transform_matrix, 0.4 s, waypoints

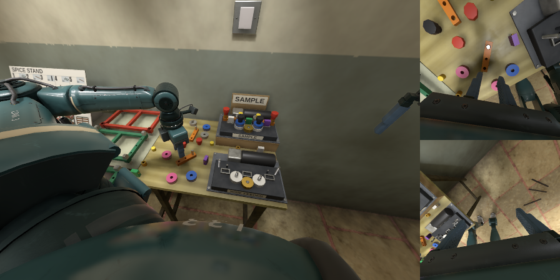R 546 -194 263, 0 0 -100, 0 -100 0, 110. L 310 339 92, 0 0 -100, -37 -93 0, 33. Base. Camera 96 48 475, 59 42 -69, 58 -81 0
right matrix: 1.000 0.000 0.000 0.546 0.000 -1.000 0.001 -0.194 0.000 -0.001 -1.000 0.263; gripper: 0.110
left matrix: 0.929 -0.371 0.000 0.310 -0.371 -0.929 -0.004 0.339 0.001 0.003 -1.000 0.092; gripper: 0.033
base: 0.000 0.000 0.000

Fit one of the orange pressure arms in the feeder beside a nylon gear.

left matrix: 0.941 -0.339 0.001 0.305 -0.339 -0.941 -0.002 0.357 0.002 0.002 -1.000 0.065
